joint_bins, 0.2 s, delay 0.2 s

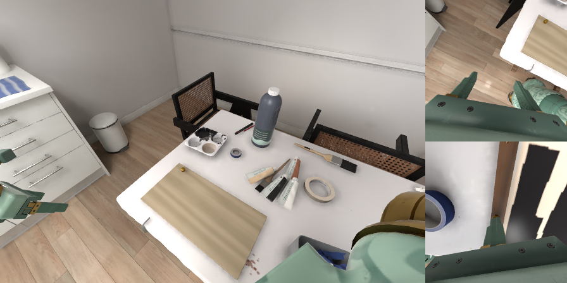R joints -45 -6 100 89 92 -115 -20, -259 -517 809, 2 0 -100, -69 -73 -1, 0. L joints 59 50 -51 102 98 -92 19, 538 233 939, 28 -31 -91, -76 -65 -1, 80. Torso joints 324. Base. Head -29 44. Camera 142 -41 1365, 63 -34 -69, -48 -88 0

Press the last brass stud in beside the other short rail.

132 126 114 161 130 119 141 35 127 128 128 127 128 129 127 185 129 128 128 128 128 128
